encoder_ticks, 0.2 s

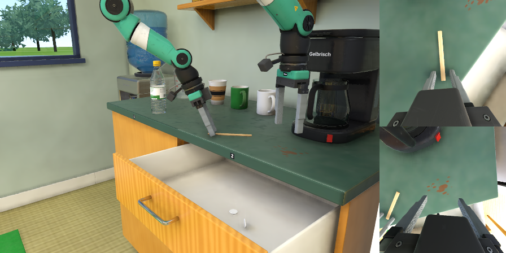R joints -15 42 12 0 -54 15, 385 -97 82, 0 0 -100, 0 -100 0, 80. L joints -13 -9 67 8 -35 -18, 255 120 14, 37 -17 -92, -42 -91 0, 35. Torso joints 597. Base. Camera -48 -734 286, 25 93 -28, 97 -26 -1
1878,2526,2186,2048,1432,2218,80,1900,1951,2811,2142,1645,1846,35,597,0,0,2048

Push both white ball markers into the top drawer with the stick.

1878,2526,2185,2048,1432,2218,80,1900,1932,2865,2136,1610,1854,58,597,0,0,2048
